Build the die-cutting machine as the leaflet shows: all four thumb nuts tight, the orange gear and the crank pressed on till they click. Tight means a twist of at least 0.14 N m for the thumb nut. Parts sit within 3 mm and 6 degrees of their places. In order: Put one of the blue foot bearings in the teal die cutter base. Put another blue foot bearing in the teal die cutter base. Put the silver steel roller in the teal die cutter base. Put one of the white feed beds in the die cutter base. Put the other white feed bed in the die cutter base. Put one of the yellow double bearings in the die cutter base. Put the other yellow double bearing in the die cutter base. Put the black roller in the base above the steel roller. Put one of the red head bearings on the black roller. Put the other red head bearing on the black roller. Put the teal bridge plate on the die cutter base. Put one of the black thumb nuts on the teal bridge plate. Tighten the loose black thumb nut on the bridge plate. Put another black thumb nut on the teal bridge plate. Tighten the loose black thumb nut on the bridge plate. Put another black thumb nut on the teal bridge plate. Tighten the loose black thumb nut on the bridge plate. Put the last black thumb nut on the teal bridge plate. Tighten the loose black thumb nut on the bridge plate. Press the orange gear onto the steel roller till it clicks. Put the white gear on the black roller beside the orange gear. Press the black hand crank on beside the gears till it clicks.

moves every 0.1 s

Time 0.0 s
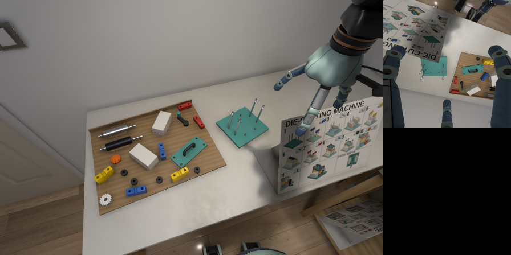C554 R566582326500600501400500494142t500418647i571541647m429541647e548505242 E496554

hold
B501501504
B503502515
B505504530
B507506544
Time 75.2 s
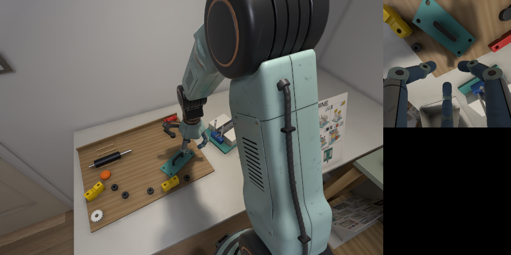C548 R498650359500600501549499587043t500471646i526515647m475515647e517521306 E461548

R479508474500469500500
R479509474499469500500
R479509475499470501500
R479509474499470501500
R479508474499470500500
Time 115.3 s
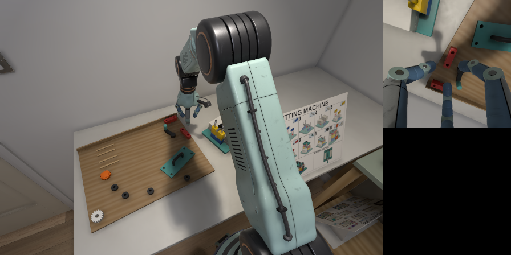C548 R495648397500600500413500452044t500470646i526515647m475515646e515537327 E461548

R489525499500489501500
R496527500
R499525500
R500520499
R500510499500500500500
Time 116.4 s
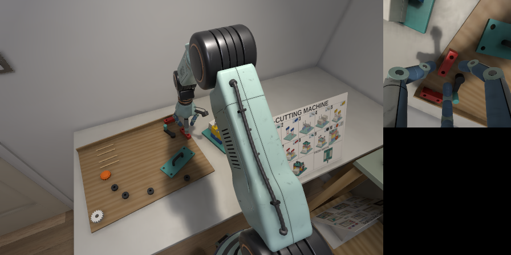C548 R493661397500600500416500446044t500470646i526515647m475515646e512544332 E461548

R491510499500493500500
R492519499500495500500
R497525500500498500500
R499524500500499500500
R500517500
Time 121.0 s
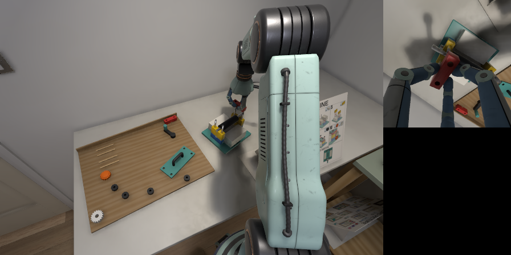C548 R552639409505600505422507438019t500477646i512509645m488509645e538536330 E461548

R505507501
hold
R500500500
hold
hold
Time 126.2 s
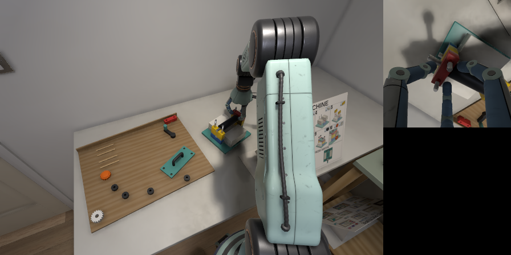C548 R554652409505600505422507438042t500471647i525515646m475514646e539541334 E461548

Ri501500500m499501500
hold
R500498500
R500497500
hold
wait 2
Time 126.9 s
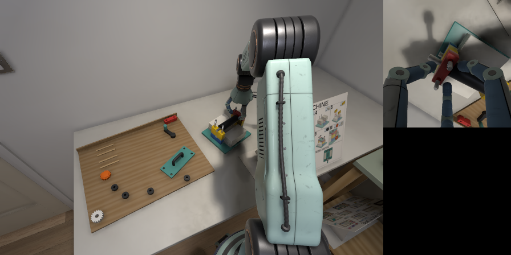C548 R554651409505600505422507438043t500471647i525514646m475515646e539540334 E461548

R500492500
R499483500
R497473500500501500500
R494470500500504501500
R484479502500510501500
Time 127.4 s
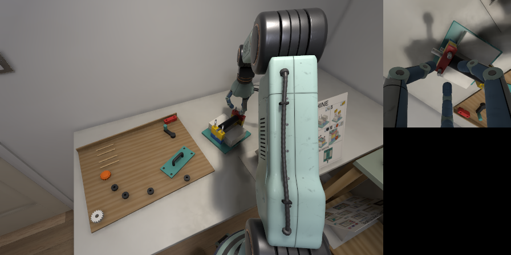C548 R552640409504600505420507441043t500471647i525514646m475515646e539536330 E461548

R474493503500516501500t500494500i505503500m494503500
R465504503500521501500t500482500i516509500m484509500
R460509503501524502500t500479500i518511500m481510500
R458510503501526502500m486508500
R458510503500526502500
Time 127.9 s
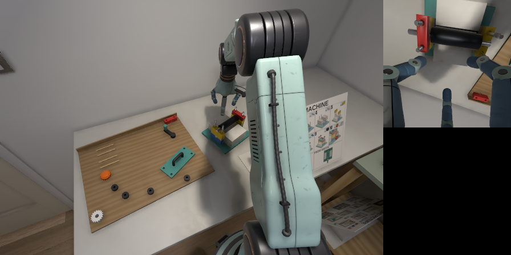C548 R533641410504600505403505476081t500451647i541524647m458524647e531538331 E461548

R458511504500526502500i503502500
R459511504500525502500
R458511503500526502500
R458510503500526502500
R458510503500526502500
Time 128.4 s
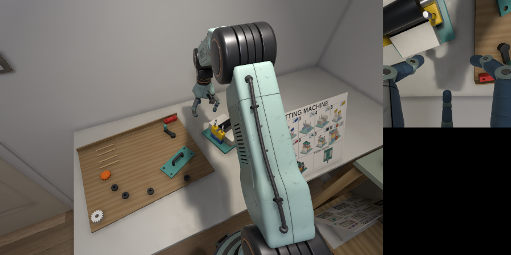C548 R510647412503600502403502525086t500449647i544526647m456525647e521544335 E461548

R458510504500526501500
R459511503500526501500
R458511503500526502500
R458510503500525502500
R459511503500525501500
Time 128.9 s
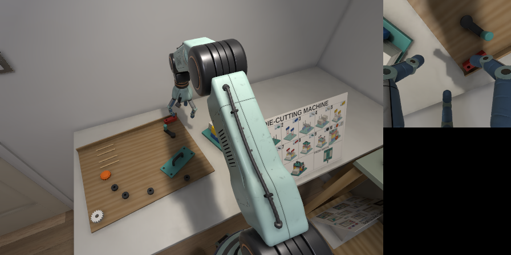C548 R487653414501600501426500567086t500449647i544526647m456525647e511554338 E461548

R464512503500522501500
R471513503500518501500
R482515502500511501500
R492516500500505501500
R498510500
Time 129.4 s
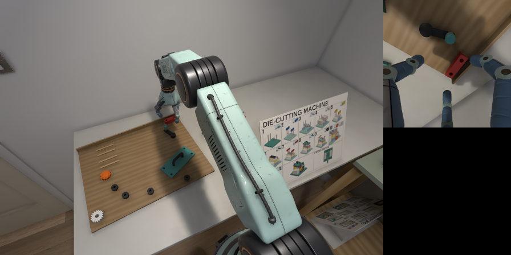C548 R474660415500600500447500585086t500449647i544526647m456525647e504564341 E461548

hold
hold
R502508502
R502516503500501500500
R501522503
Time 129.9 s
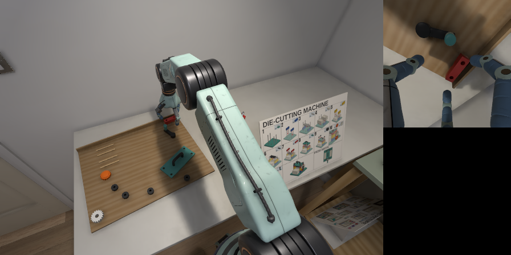C548 R475665416500600500448500585086t500449647i544526647m456525647e504567342 E461548

R500522501
R500519500
R500514500
R500507500
hold
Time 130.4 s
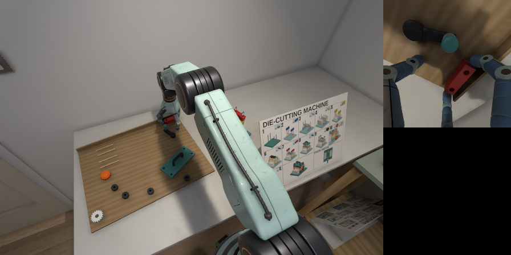C548 R475673416500600500448500586086t500449647i544526647m456525647e503572344 E461548

hold
Rt500505500i496497500m504498500
hold
Rt500505500i496497500m504498500
Rt500505500i496498500m504497500
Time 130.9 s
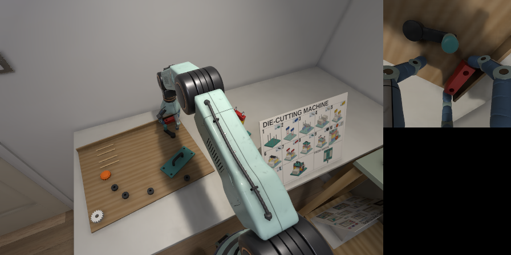C548 R475673416500600500448500586078t500454647i541523647m459524647e503572344 E461548

Rt500502500m503498500
Rt500504499i492496499m507496499
Rt500506499i490495498m510495498
Ri490495498m510495498
hold
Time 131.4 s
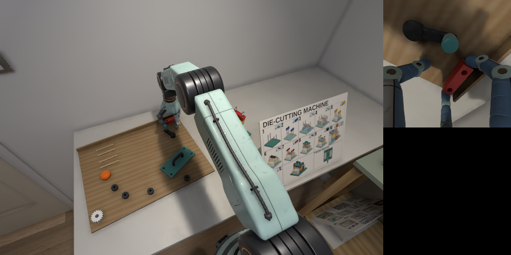C548 R475673416500600500448500586069t500461646i540520646m460520646e503572344 E461548

Rt500497501i497502501m503502501
Rt500496501m504503501
Ri496503501
Ri495501500m506501500
hold
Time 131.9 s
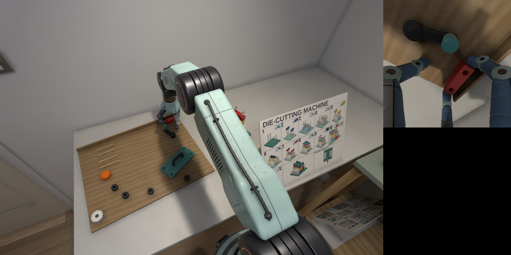C548 R475673416500600500448500586074t500457647i540523647m460523647e503572344 E461548

R502499496i494500499m507500499
R505498491i493500499m507499499
R507499488i493499499
R507501487t500497500i494500499m506499499
R504501491t500491500i500503499m500503499
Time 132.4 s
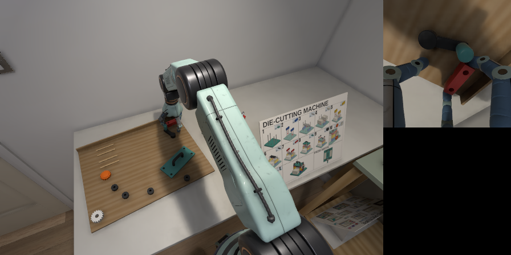C548 R477673411500600500448500586075t500456647i540523647m460523647e504566342 E461548

R502501496i501504499m499503499
Ri501503500m498503500
Ri501502500m498502500
Ri502501500m498501500
Ri502499500m498500500
Ri502499500m498499500
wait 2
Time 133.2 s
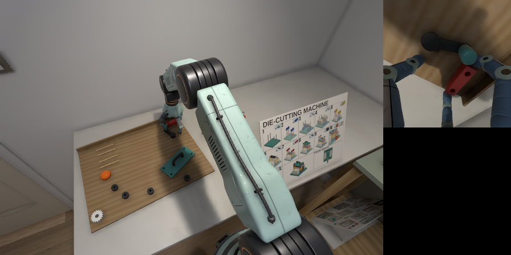C548 R478673411500600500448500586086t500449647i544526646m456526646e504565342 E461548

R500492500
R499483501i501500500
R496475506
R492472512t500506500i495496500m505497500
R491479515t500512500i490494500m510494500
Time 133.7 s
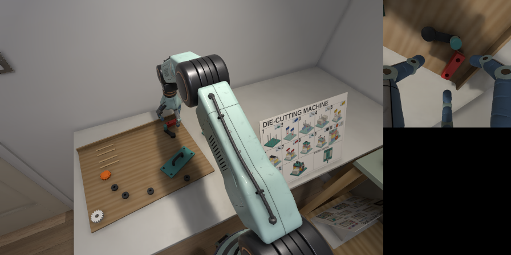C548 R475662414500600500448500586081t500451647i542524646m458524647e504563341 E461548

R491489515t500512500i490494500m510494500
R495496509t500512500i490494500m510494500
Rt500512500i490494500m510494500
Rt500503499i496498499m504498499
Rt500506498i492495498m508495498
